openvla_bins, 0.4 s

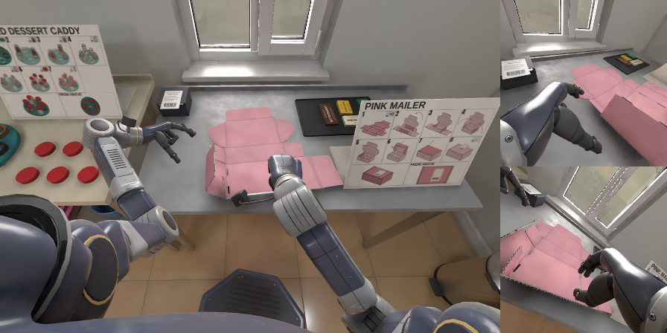R 67 33 584, 0 32 95, 0 -95 32, 31, tips 15 24 125, 24 70 126, 6 70 125, -10 40 66, -21 39 60. L -220 -68 709, 69 54 48, -26 81 -53, 96, tips 15 12 123, 24 -106 124, 6 -106 125, -10 -41 66, -21 -39 59. Base. Head 10 57. Camera 1429, 0 -55 -84

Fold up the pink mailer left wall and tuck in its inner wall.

110 163 155 138 115 108 71 128 129 128 128 127 128 128 128 128 128 128 128 128 128 128 136 145 172 119 132 139 254 128 128 128 128 128 128 128 128 128 128 128 128 128 128 128 128 128 128 128 128
